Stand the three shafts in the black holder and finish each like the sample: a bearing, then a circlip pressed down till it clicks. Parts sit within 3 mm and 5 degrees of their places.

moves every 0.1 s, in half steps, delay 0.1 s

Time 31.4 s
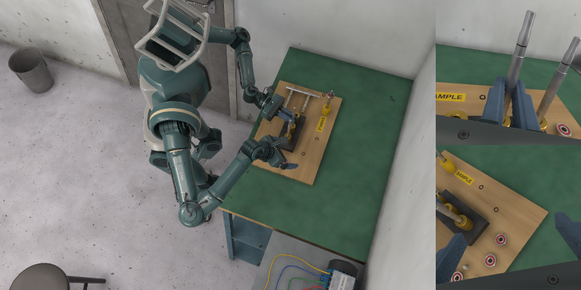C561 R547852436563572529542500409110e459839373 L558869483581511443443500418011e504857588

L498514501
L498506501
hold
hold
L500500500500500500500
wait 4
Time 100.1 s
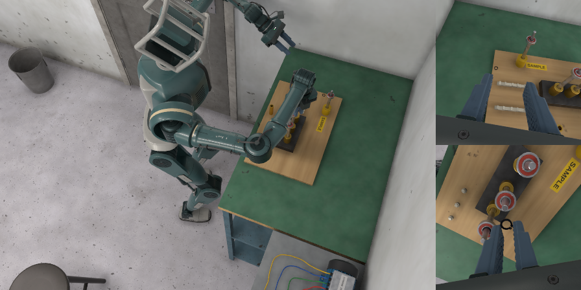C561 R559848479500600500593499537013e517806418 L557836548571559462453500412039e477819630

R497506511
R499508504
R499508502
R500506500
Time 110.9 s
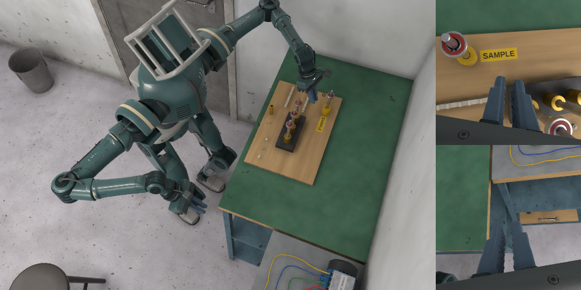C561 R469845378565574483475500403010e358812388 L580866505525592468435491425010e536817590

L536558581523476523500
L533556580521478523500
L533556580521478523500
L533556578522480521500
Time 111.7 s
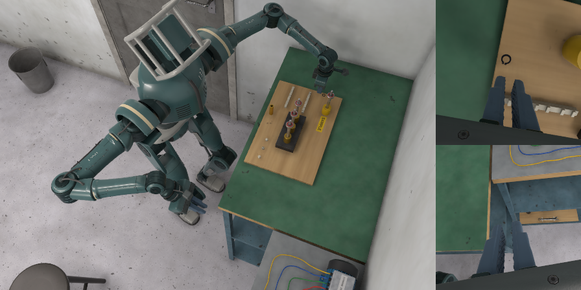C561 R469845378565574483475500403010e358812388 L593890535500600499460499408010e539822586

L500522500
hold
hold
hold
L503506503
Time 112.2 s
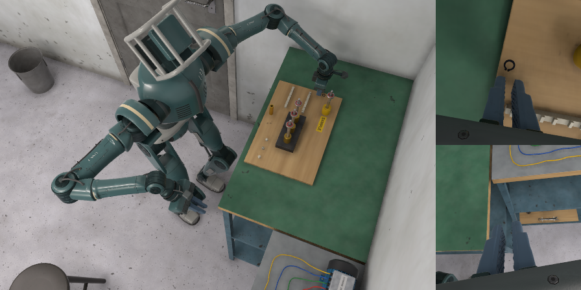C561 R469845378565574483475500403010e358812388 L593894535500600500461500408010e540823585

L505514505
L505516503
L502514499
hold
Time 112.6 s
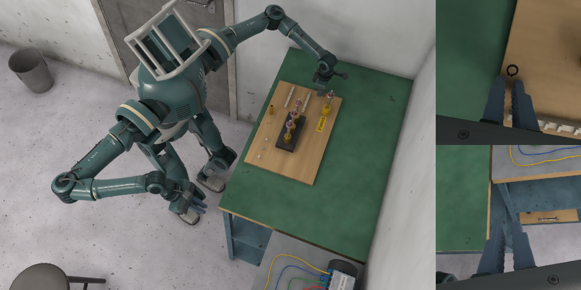C561 R469845378565574483475500403010e358812388 L594897536500600500461500408010e540824584

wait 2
L503506497
L509506495
L518506491
L525506487
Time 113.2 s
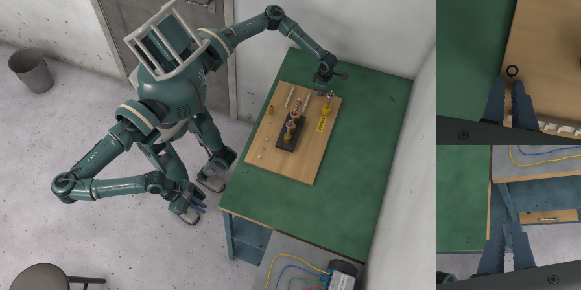C561 R469845379565574483475500403010e358812388 L594897536500600500461500408010e540824584

L535506484
L537506483
L540506480
L542506480
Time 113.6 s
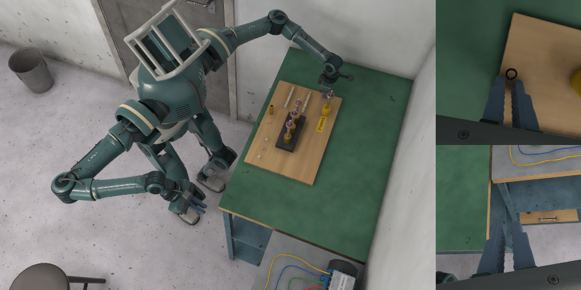C561 R469845378565574483475500403010e358812388 L600897533500600500461500408010e544826578

L539506483500498500500
L535506484500494500500
L521506488500484500500
L516506489499474498500
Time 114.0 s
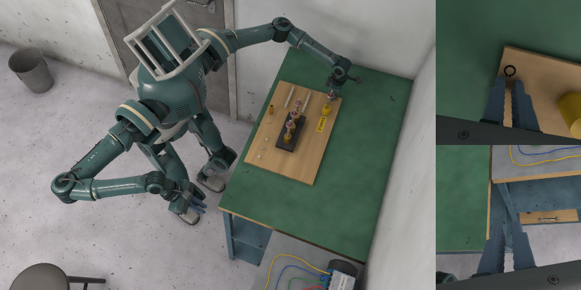C561 R469845378565574483475500403010e358812388 L608897529499600500463500407010e548829570

L506506492502464499500
L498506494502458499500
L500506494500454500500
L500506494500452500500
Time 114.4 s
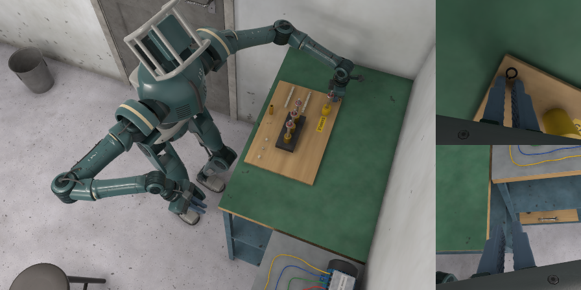C561 R469845378565574483475500403010e358812388 L610897527500600500487500401010e548829568

L504506493500452500500
L505506495500456500500e504496493
L505506496500462500500
L506506498500470500500
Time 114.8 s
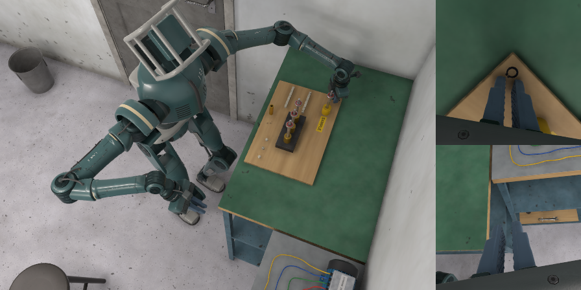C561 R469845378565574483475500403010e358812388 L610897526500600500520500402010e549829567

L506506500500478500500
L506506500501486498500
hold
L500506500500498500500
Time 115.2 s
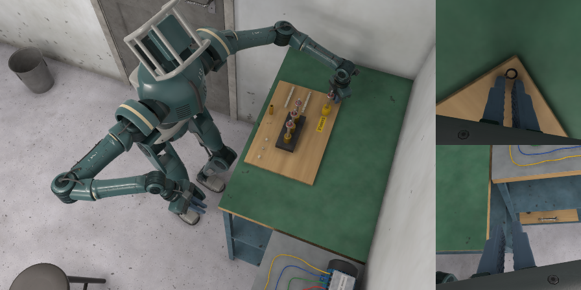C561 R469845378565574483475500403010e358812388 L611897525500600500536500407010e549829566

hold
hold
L503504503
L507504504
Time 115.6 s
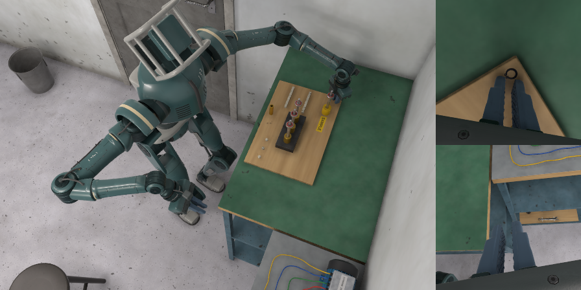C561 R469845378565574483475500403010e358812388 L611897525500600500537500407010e549829566

L512504505
L511504503
L511502503
L511502503
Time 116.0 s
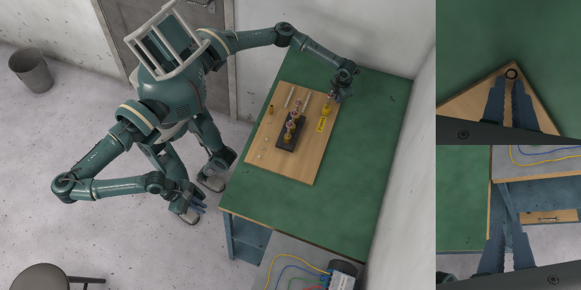C561 R469845378565574483475500403010e358812388 L613897526500600500537500407010e550829565

L507502502
hold
hold
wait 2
L498502499500500500510
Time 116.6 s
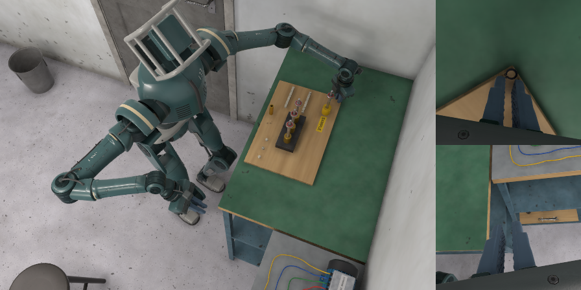C561 R469845378565574483475500403010e358812388 L614897526500600500537500407010e550829564

L495500497
L498494499
L502488501
L512490505
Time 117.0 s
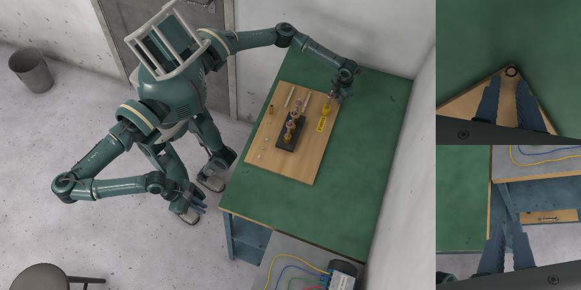C561 R469845378565574483475500403010e358812388 L614896526500600500537500407020e550829564

L517496508
L521500509
L523502508
L519506507
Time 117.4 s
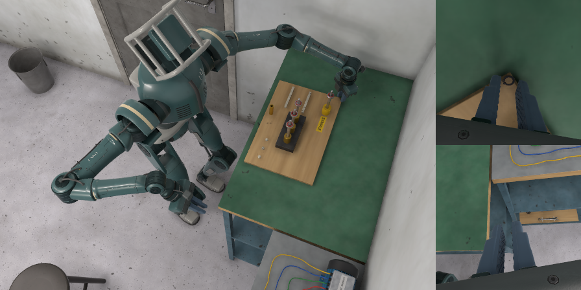C561 R469845378565574483475500403010e358812388 L618895528500600500537500407020e551829561

L512508505
L507510502
L502512501
hold
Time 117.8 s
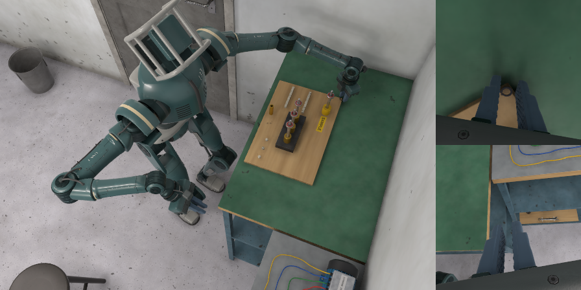C561 R469845378565574483475500403010e358812388 L620897528500600500537500407020e552830558

hold
hold
L500500500500500500497
L500502500500500500496
L500502500500500500497
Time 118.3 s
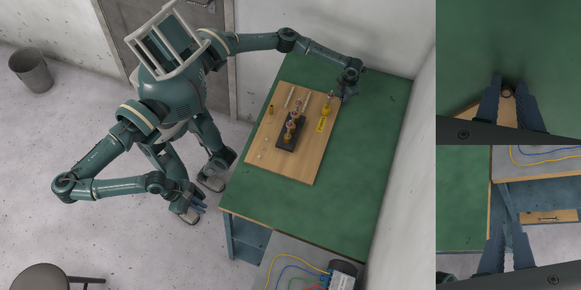C561 R469845378565574483475500403010e358812388 L620898528500600500537500407017e552830558

hold
L499500498500500500497
hold
L499488498
L499468498
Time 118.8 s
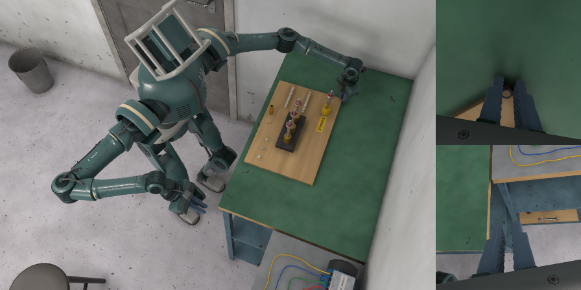C561 R469845378565574483475500403010e358812388 L620898529500600500537500407014e552830558

L492442494
L481422491
L469412486
L464408481
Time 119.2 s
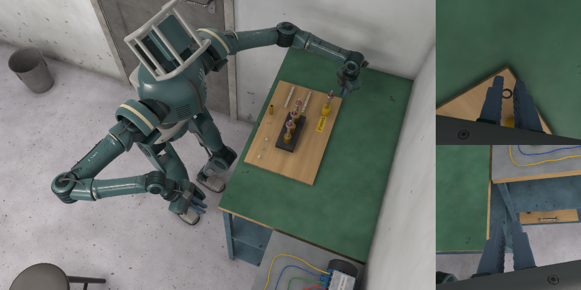C561 R469845378565574483475500403010e358812388 L617884527501600500537499407014e551826562

L461410480e495464526
L461410480
L461410480501500502500
L461410480
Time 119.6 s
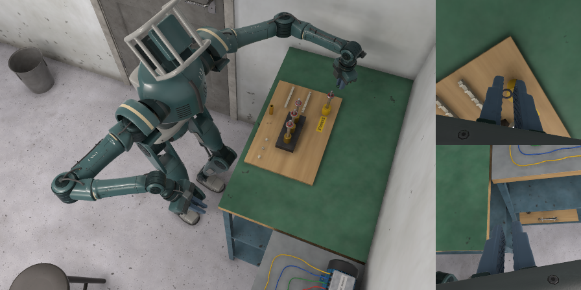C561 R469845378565574483475500403010e358812388 L609865523501600500537499407014e550819568

L460410478
L458414477
L448432471
L431462463
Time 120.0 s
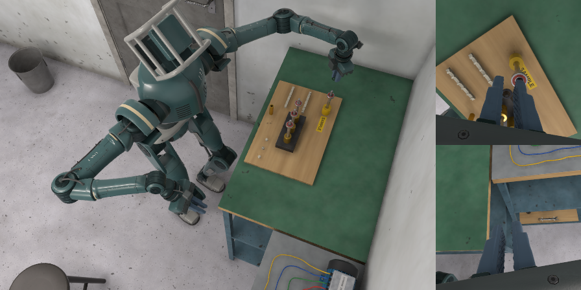C561 R469845378565574483475500403010e358812388 L600846518501600500537500407014e550814569

L419490456
L414508454
L412518452e498502507
L414520452
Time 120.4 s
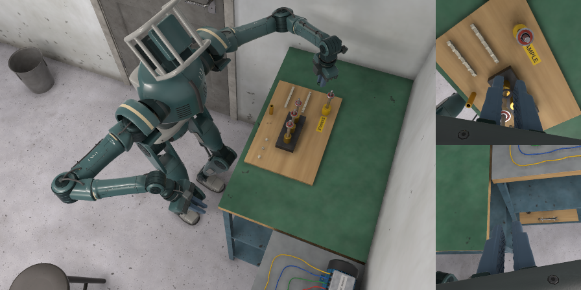C561 R469845378565574483475500403010e358812388 L582844508501600500537500407014e549814570

L416518453
L419516454
L431514461
L449510473
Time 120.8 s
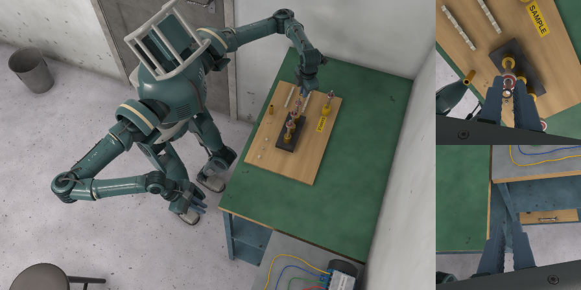C561 R469845378565574483475500403010e358811388 L564847499500600500537500407014e550815569

L470506483
hold
L498502499500500500500
hold
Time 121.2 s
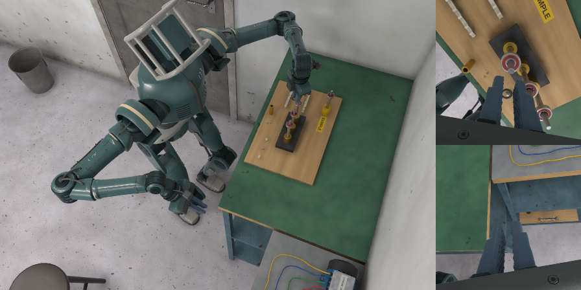C561 R469845378565574483475500403010e358811388 L559849496500600500537500407014e550816567

hold
L516502506
L529504513
L529506513
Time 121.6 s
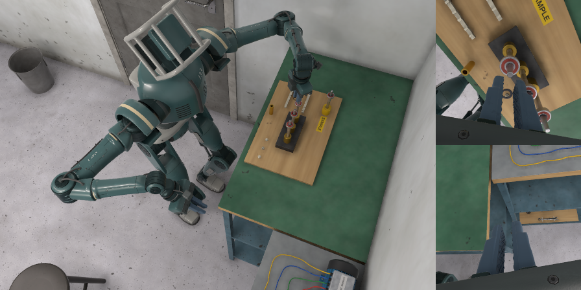C561 R469845378565574483475500403010e358811388 L561849497500600500537500407014e550816567

L521506509
L511508503
L502510501
hold
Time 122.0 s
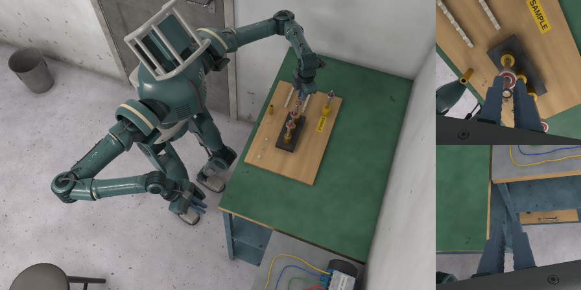C561 R469845378565574483475500403010e358811388 L564850498500600500537500407014e550816568

L500502500
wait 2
L500502500
L500504500
L500508500
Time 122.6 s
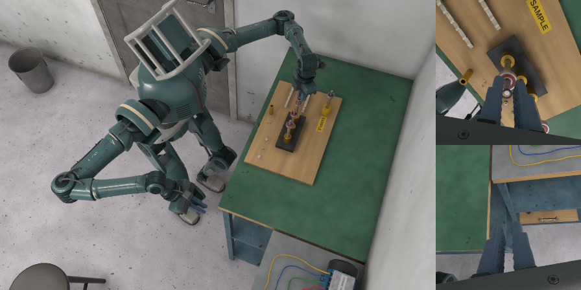C561 R469845378565574483475500403010e358811388 L564851498500600500537500407014e550817569

L500510500
L500514500
L500518500
L500518500
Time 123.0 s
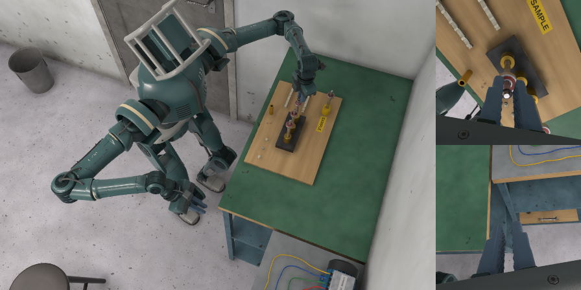C561 R469845378565574483475500403010e358811388 L564853498500600500537500407014e549817569

L500516500
hold
hold
L500500500
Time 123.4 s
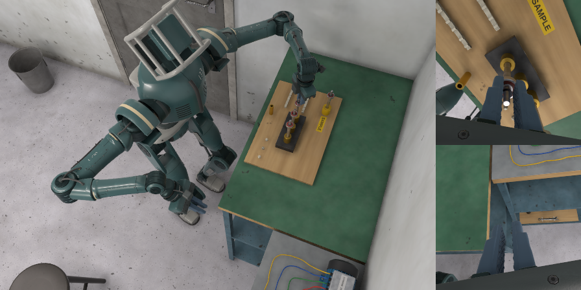C561 R469845378565574483475500403010e358811388 L564857498500600500537500407014e549818570

hold
L500500500500500500505
hold
hold
hold
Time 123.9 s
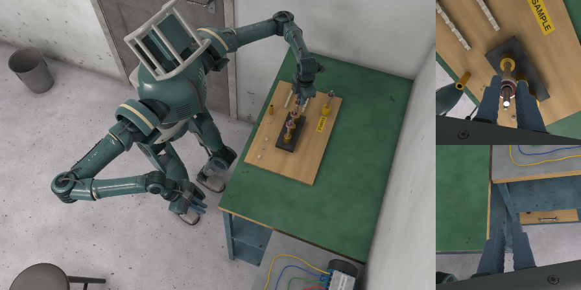C561 R469845378565574483475500403010e358811388 L564857498500600500537500407019e549818570

hold
L495496497
L491490496
L488486495
L490488494
L495492495
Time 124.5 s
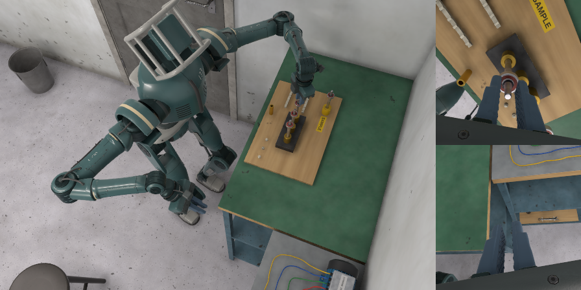C561 R469845378565574483475500403010e358811388 L563855498500600500537500407019e549818569

L498498499
hold
hold
L500500500500500500492
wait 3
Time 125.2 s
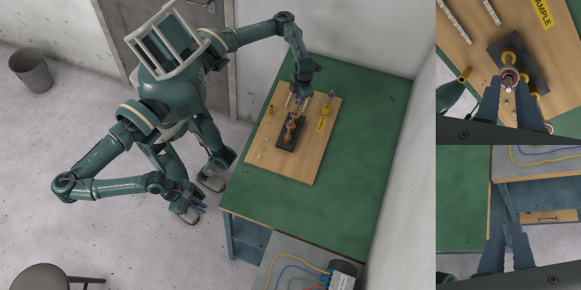C561 R469845378565574483475500403010e358811388 L562854497500600500537500407019e550818569

hold
hold
hold
L500506500
L500514500
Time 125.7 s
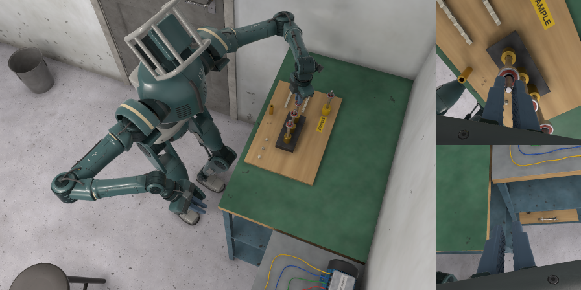C561 R469845378565574483475500403010e358811388 L562854497500600500537500407011e550818569

L500516500
L500516500
L500514500
L500514500
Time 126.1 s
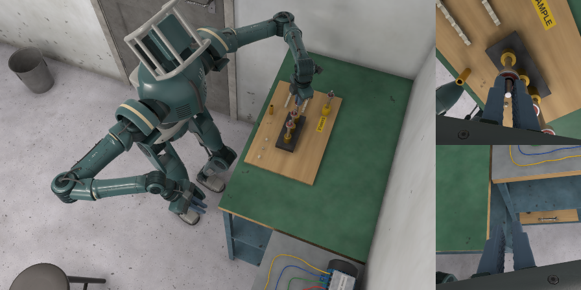C561 R469845378565574483475500403010e358811388 L562857497500600500537500407011e549819569

L500518500
L501524502
L501528502
L501532502
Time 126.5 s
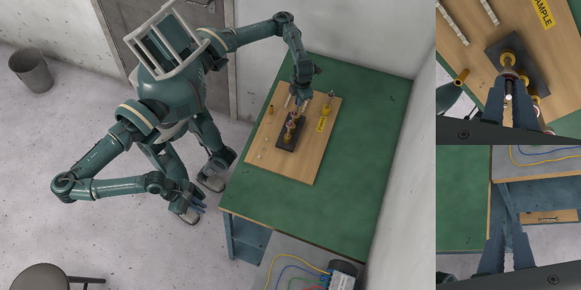C561 R469845378565574483475500403010e358811388 L562858497501600499537499407011e549819569

L501532502
hold
hold
L501512504503500503540e499496504
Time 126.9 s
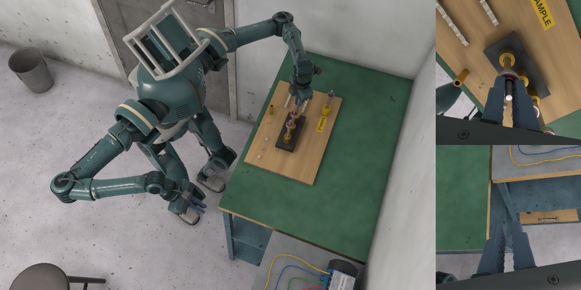C561 R469845378565574483475500403010e358811388 L562858497502600499537499407011e549819569

L501490504503500503540
L501462502501500502540
L498440499500500500540
L493450496500500494500
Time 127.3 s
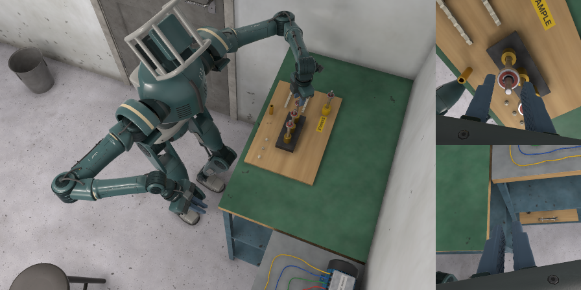C561 R469845378565574483475500403010e358811388 L562853497500600500537500407038e550818569

L489468491503502487500
Re501500502 L479478483506506477500e509474479
L468482476510508468500e510460470
L461482472513510459500e513452457
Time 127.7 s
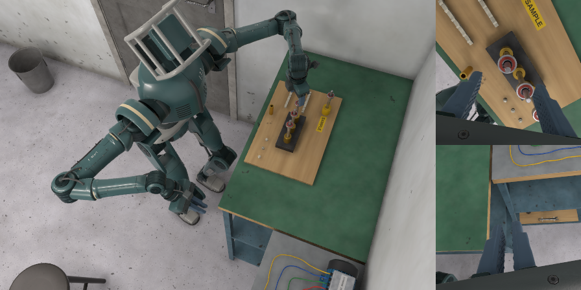C561 R469845379565574483475500403010e358811388 L558846495513599503534499406064e551814565

L458480468514512454500e512442440
L457480466514512454500e510438424
L455478467512510455500e503430416
L455478467513510457500e495424408
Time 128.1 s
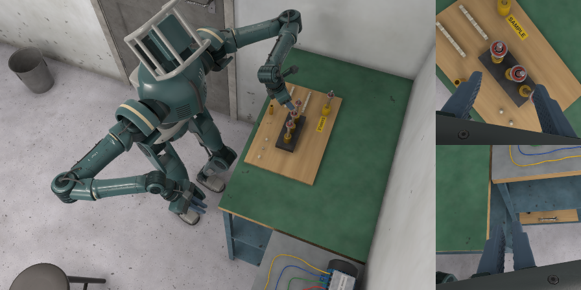C561 R469845378565574483475500403010e358811388 L549842488545589510526498403064e554802553

L460480470512510461500e482422407
L471484477508508471500e480440429
L479488485505504480500e483462449
L490494493503502489500e492482471
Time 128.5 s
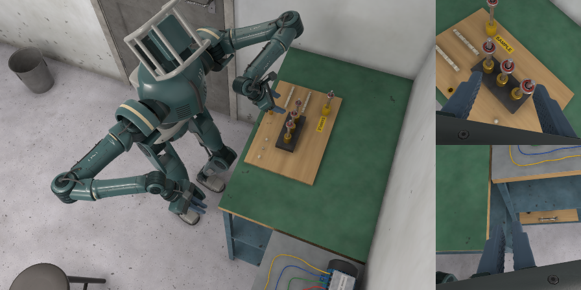C561 R469845378565574483475500403010e358811388 L541837482568573513519499402064e551786535

hold
hold
hold
R500500500500500500540
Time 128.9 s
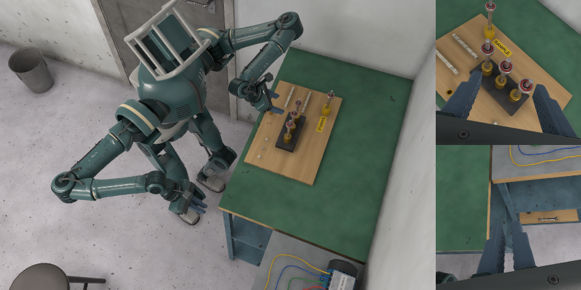C561 R469845378565574483475500403010e358811388 L541837482570570513519500402064e549784531

R500500500500500500540
R500500500500500500540
R500500500500500500540
R500500500500500500533
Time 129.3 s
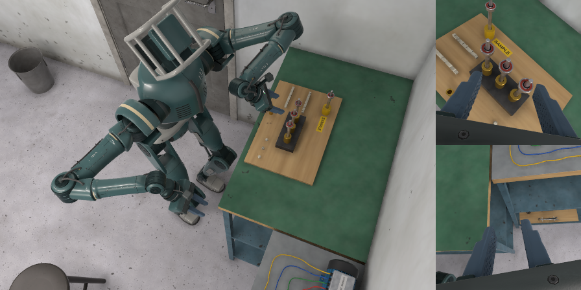C561 R469845378565574483475500403035e358811388 L541837482570570513519500402064e550784531

hold
hold
hold
hold
